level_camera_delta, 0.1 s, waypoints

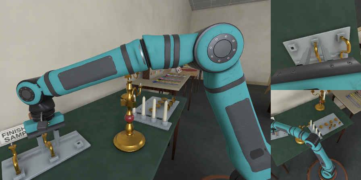R -320 343 394, 0 100 0, -68 0 -73, 36. Base. Camera 411, 0 28 96, 100 -1 0

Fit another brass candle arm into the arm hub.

R500520500500500500500 B500500500
